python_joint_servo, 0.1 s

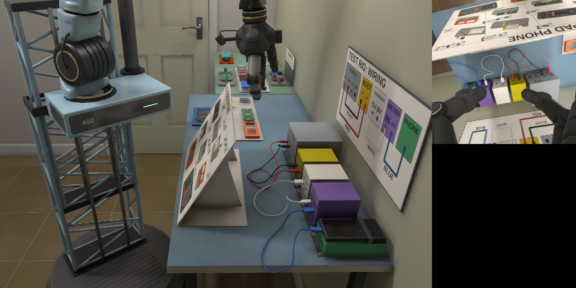R joints -23 8 12 118 1 47 -95, 501 312 336, 7 10 -99, -63 77 3, 60, tips 0 -42 167, 30 124 157, 0 41 169, -30 125 157. Torso joints 572. Base. Camera 1170 -339 683, -70 53 -49, 60 80 1
arm.servo_j([-0.394, 0.143, 0.218, 2.068, 0.014, 0.820, -1.657])
arm.gripper.move(0.060)
arm.move_thumb(0.000, -0.042, 0.167)
arm.move_index(0.030, 0.124, 0.157)
arm.move_middle(0.000, 0.041, 0.169)
arm.move_ring(-0.030, 0.125, 0.157)
torso.move(0.572)
base.move(0.000, 0.000, 0.000)

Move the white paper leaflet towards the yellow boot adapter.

finish()
